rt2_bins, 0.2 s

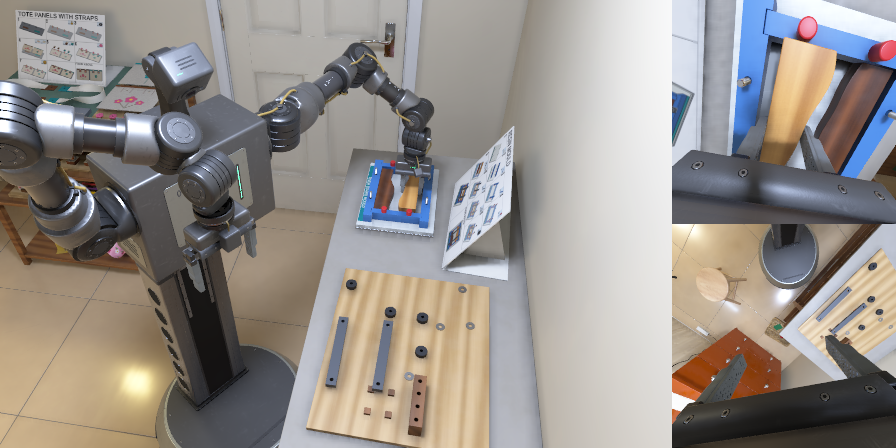R 364 -130 495, 0 0 -100, 0 100 0, 110. L 155 721 65, 0 0 -100, -83 -56 0, 45. Base. Camera 1041 -512 1282, -52 52 -67, 71 70 -1

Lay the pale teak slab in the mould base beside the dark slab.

0 128 128 128 128 128 128 0 128 128 122 128 128 128 176 128 128 128
